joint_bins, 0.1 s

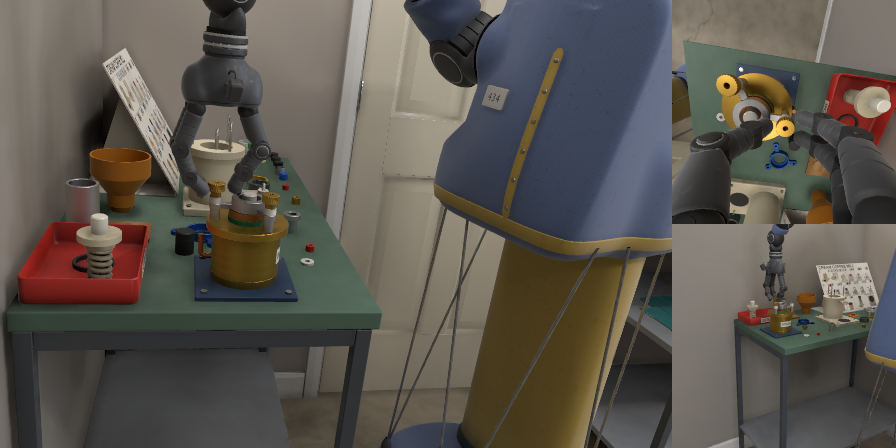R joints 137 11 -140 110 -40 32 -164, 711 -32 160, -1 0 -100, 97 -23 -1, 28, tips 0 -26 177, 15 24 179, -15 25 178. Torso joints 625. Camera 1015 742 400, -53 -78 -33, -85 52 13

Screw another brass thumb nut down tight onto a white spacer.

128 128 128 128 128 128 127 47 128 128 128 128 128 128 128 128 128 128
